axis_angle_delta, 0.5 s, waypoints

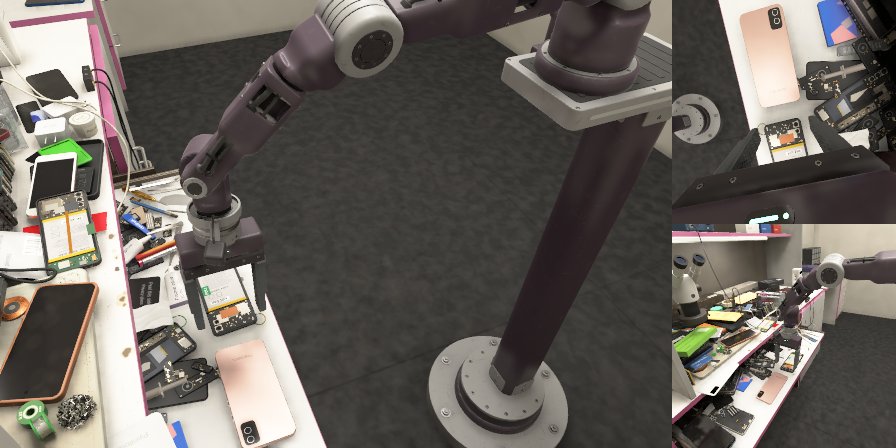R 624 -35 676, 5 13 -99, 100 3 6, 83. Camera 660 467 1310, -28 -67 -69, -93 38 0

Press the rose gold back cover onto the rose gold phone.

position: 0.1 11.5 -0.1; rotation: 0.24 -0.96 -0.16 2.0; gripper: 9.2
